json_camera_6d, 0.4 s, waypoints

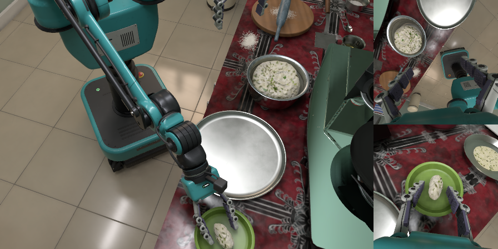R 85 263 763, 36 91 22, -87 41 -27, 60. L 140 -278 808, 0 55 84, -90 37 -25, 116. Camera 812, 0 -55 -83
{"right": {"position": [0.085, 0.263, 0.763], "rotation": [0.339, 0.091, -0.937, -0.868, 0.413, -0.274], "gripper": 0.060}, "left": {"position": [0.140, -0.278, 0.808], "rotation": [0.443, 0.750, -0.491, -0.897, 0.369, -0.245], "gripper": 0.116}}

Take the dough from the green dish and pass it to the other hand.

{"right": {"position": [0.086, 0.265, 0.764], "rotation": [0.340, 0.089, -0.936, -0.868, 0.412, -0.276], "gripper": 0.024}, "left": {"position": [0.139, -0.278, 0.808], "rotation": [0.443, 0.749, -0.492, -0.897, 0.369, -0.244], "gripper": 0.116}}
